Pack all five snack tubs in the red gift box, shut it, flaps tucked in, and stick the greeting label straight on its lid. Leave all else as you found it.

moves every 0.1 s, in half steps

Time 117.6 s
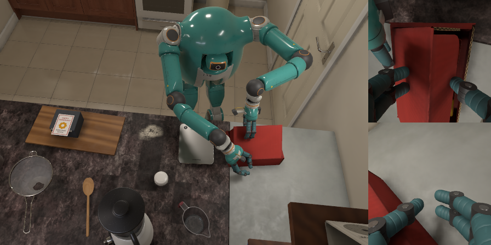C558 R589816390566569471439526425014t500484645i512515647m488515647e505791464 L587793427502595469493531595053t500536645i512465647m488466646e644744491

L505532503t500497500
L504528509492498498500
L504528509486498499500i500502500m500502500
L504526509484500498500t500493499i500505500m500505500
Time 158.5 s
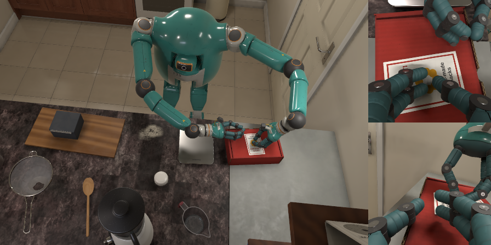C558 R583806437598511514516476404013t500484646i512515647m488515647e468781474 L600804421450587504509501600005t500512645i512489646m488491646e641758492

hold
Lm500484505
hold
R500502498 Lm500483505
R498500501t500496500i500504500m500504500
R488486514t500495500i500505500m500505500
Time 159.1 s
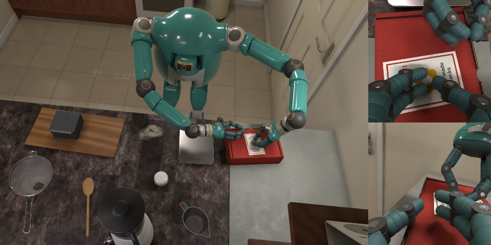C558 R583806437598511514516476404015t500484646i512515647m488516647e468781474 L600804421450587504509500600005t500512645i512489646m488490646e641758492

R475470525t500495500 Lm500483505
R465460543 Lm500482505
R458456560 L494510499
R456456568i500501500e418462500 L480498497e495492495
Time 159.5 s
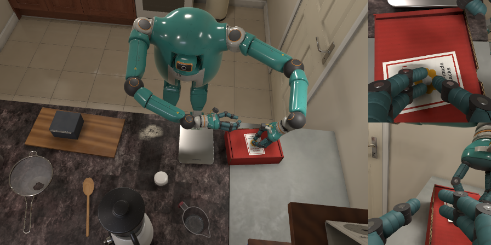C558 R576798447599511513515476404024t500479646i512519647m488520647e453776473 L600803421450587504509500600006t500512645i512489646m488489646e641758492

R458460568e429464505 L466488498m500483505
R464470561 L459500498m500489503
R473474549 L463518499m500502500
R485488527 L479520501m500513497
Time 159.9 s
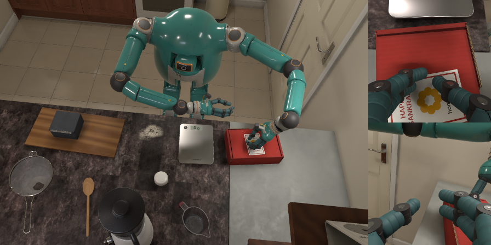C558 R567790460599511513515476404024t500479646i512520647m488520647e440770474 L592803420450587504509501600013t500512645i512489646m488475650e639757490

L490514506m500514496
L493502519m500515496
L495490536m500513496
L495498544m500509498
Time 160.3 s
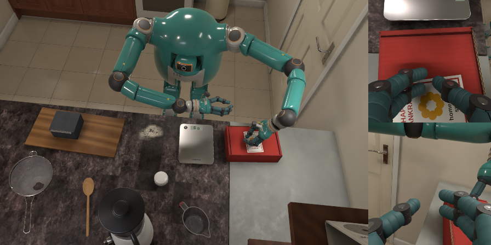C558 R567790460599511513516476404024t500479646i512520647m488520647e439770474 L590802424450587505509500600006t500512645i512489646m488489646e642756493

L496516540m500501500
L498520524m500498501
L502506507m500497501
L512492501m500497501
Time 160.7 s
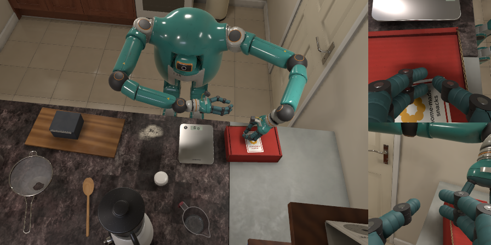C558 R567790461598511513516476404024t500479646i512520647m488520647e439769474 L590804430450587504509501600005t500512645i512489646m488491646e645756497

L524482502
L529494501
L526518502
R500502500 L516522502
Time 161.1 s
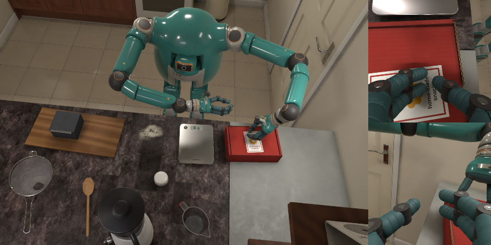C558 R567790461598511513516476404024t500479646i512520647m488520647e439769474 L595804431450587505509500600006t500512645i512489646m488489647e646756499

L508506500
L516492502
L526482504
L528496505
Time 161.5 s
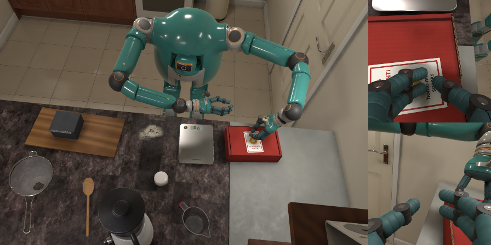C558 R567790461598511514516476404024t500479646i512520647m488520647e439770474 L599802431450587505509500600006t500512645i512489646m488489646e647755500

L523520506
L514520501
L507504498
L504492483m500499501
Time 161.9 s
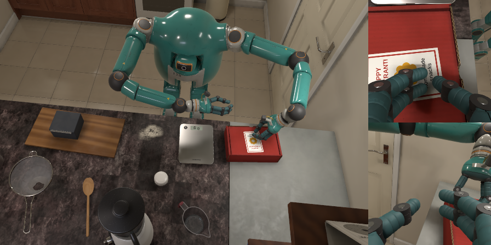C558 R567790461598511513516476404024t500479646i512520647m488520647e439769474 L602804431450586504510500600005t500512645i512489646m488490646e647755502

L507482465
L505496456
L504520458
L502520476
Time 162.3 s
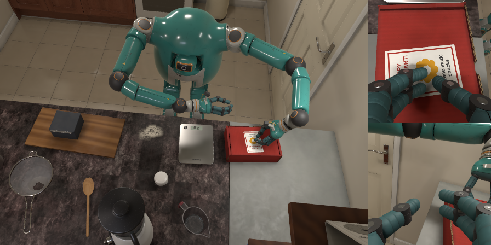C558 R567790461598511513516476404024t500479646i512520647m488520647e439769474 L603804423450586505510500600005t500512645i512489646m488491646e643758494

L503506488
L505492479m500495502e484494482
L505484464m500494502e471492466
L504496458m500497501
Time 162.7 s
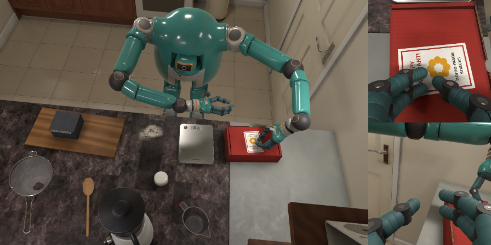C558 R567790461598511513516476404024t500479646i512520647m488520647e439769474 L604802418450586505509500600006t500512645i512489646m488489647e639757489

L503518462m500499500
L502518476m500501500
L502508490
L493494496m500495502
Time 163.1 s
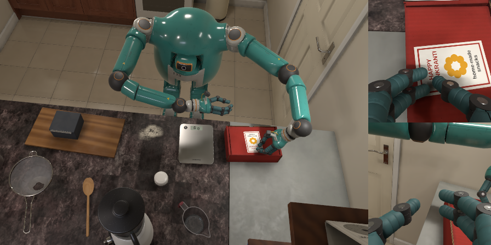C558 R567790461598511513516476404024t500479646i512520647m488520647e439769474 L604804413450586505510500600003t500512645i512489646m488494644e633759484

L480484497m500493503
L470496497
L472516497m500499500
L484520498m500501500
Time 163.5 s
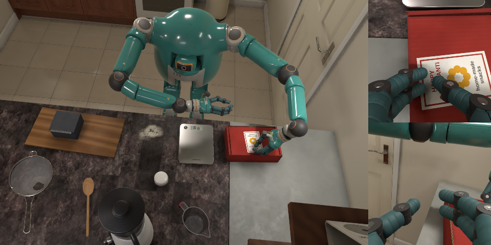C558 R567790461598511514516476404024t500479646i512520647m488520647e439769474 L599803412450587504509500600006t500512645i512489646m488489646e633759483

L494510500
L487496501
L476486498m500498502
L470498497
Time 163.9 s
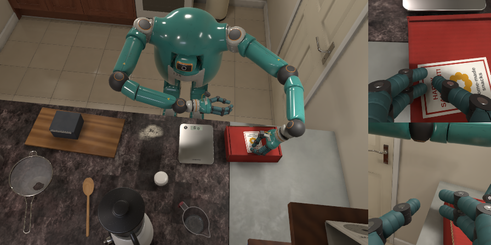C558 R567790461598511514516476404024t500479646i512520647m488520647e439770474 L596802411450587505509500600006t500512645i512489646m488489647e632759483

L472516497
L486518499
L496512499m500498501
hold
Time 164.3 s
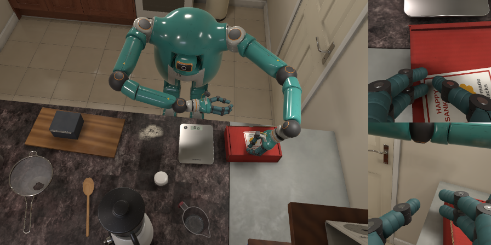C558 R567790461598511513516476404024t500479646i512520647m488520647e439769474 L593804411450586504509501600004t500512645i512489646m488492645e631760482

L500510502m500496502
Lm500495503
hold
Lm500494503
hold
Lm500493504
R500498500
Lm500492504
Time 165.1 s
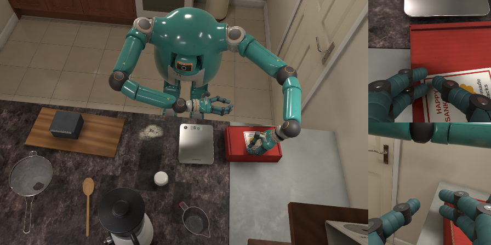C558 R567790461598511514516476404024t500479646i512520647m488520647e439769474 L593804411450587504509501600005t500512645i512489646m488492645e631760482

hold
Lm500491504
hold
L500504500m500490505
L500490500
L496482524m500490504
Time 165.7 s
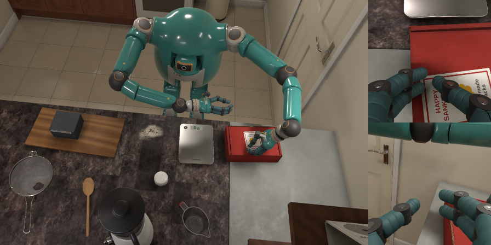C558 R567790461598511513516476404024t500479646i512520647m488520647e439769474 L592802411450587505509500600008t500512645i512489646m488484649e631759482

L494480566m500496501e556478555
L492490599m500504498e571474579
L491506611m500507497e566480584
L491514586e545482567
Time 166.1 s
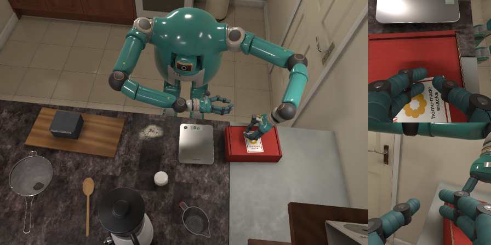C558 R567789461598511513516476404024t500479646i512520647m488520647e439769474 L590801432451587504509501600007t500512645i512489646m488487648e644755497

L494526540
L499522506
L500518498
L502512500
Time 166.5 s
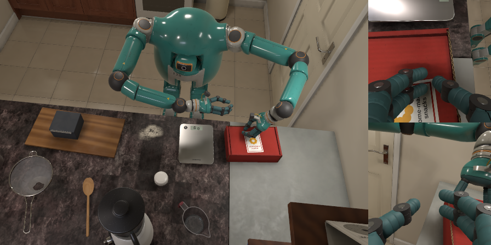C558 R567789461598511513516476404024t500479646i512520647m488520647e439769474 L590804434450586504509501600005t500512645i512489646m488490646e647754501

hold
Lm500498501
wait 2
L504498501m500498502
L508488502m500497502
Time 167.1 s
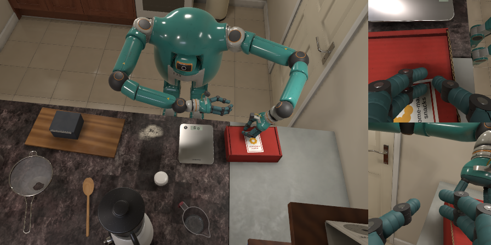C558 R567790461598511514516476404024t500479646i512520647m488520647e439769474 L590804434450587505510500600006t500512645i512489646m488489646e647754501

R500500500 L524488502
L541494502m500501500
L530512503
L510524500
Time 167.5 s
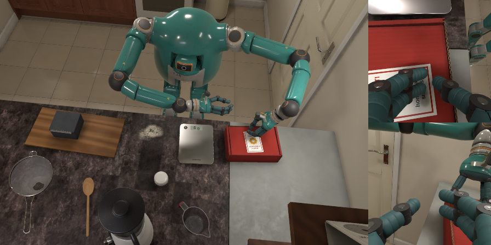C558 R567789461598511514516476404024t500479646i512520647m488520647e439769474 L596803435450587505509500600006t500512645i512489646m488489647e648754503

L500518500
L500510502
L501500502m500498501
L506488501
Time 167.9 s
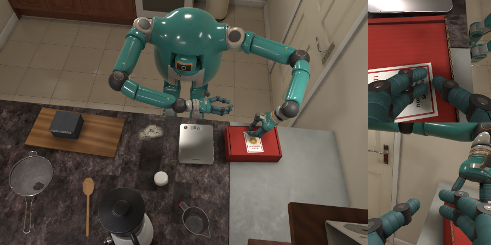C558 R567790461598511513516476404024t500479646i512520647m488520647e439770474 L596804435450587504509500600005t500512645i512489646m488490646e648754503

L524488502m500498501
L540494504m500499500
L532512504
L512522501
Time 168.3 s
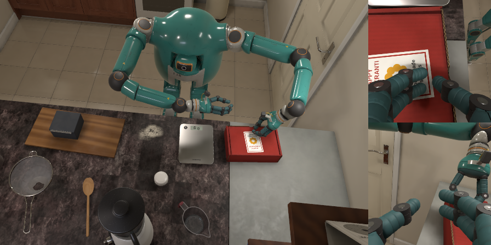C558 R567789461598511514516476404024t500479646i512520647m488520647e439769474 L602803435450587505509500600006t500512645i512489646m488489647e649753505

L500518500
L500508502m500499501
L500484502
L503456505t500505500i500495500m500494502
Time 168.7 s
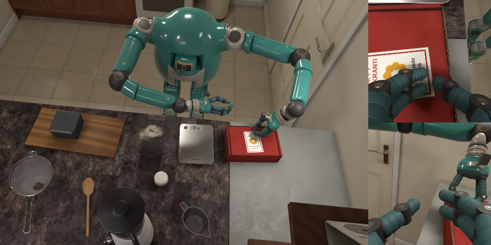C558 R567790461598511513516476404024t500479646i512520647m488520647e439770474 L602803435450587505509500600006t500512645i512489646m488489646e649754505

L516430518t500513500i500487500m500486500
R498496501t500496500i500504500m500504500 L530424536t500516500i500484500m500484500
R485486509t500492500i500508500m500508500 L543428552
R473474516 L550440558
